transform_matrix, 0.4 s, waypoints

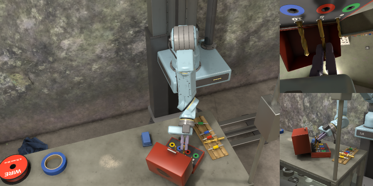R 561 -189 95, 77 -35 -54, 41 91 0, 6. Camera 1367 -521 1250, -71 14 -69, 25 96 -7
matrix: -0.489 0.412 0.768 0.561 0.218 0.911 -0.350 -0.189 -0.844 -0.004 -0.536 0.095; gripper: 0.006

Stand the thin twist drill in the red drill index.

matrix: -0.479 0.413 0.775 0.570 0.222 0.911 -0.348 -0.193 -0.849 0.005 -0.528 0.095; gripper: 0.000
